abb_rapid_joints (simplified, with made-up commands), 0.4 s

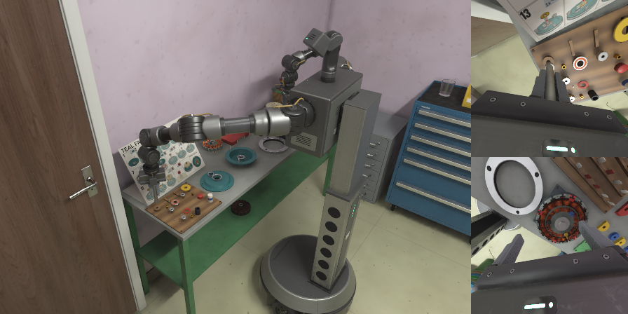R joints 110 54 -123 125 -70 1 -70, 420 -360 184, 0 0 -100, 73 -68 0, 110. L joints 92 50 -126 56 -61 20 -117, 552 588 97, 0 0 -100, -61 -79 0, 16. Torso joints 803. Base. Camera -494 1378 1121, 50 -67 -55, -80 -60 0
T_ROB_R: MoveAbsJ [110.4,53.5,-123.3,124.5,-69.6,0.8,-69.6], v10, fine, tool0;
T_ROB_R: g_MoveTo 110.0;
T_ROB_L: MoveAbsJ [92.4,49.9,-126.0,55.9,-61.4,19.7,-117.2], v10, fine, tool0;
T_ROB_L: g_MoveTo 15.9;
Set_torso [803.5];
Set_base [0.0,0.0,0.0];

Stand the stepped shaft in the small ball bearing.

T_ROB_L: MoveAbsJ [97.2,52.1,-120.7,74.7,-66.9,10.8,-104.2], v200, fine, tool0;
T_ROB_L: g_MoveTo 9.0;
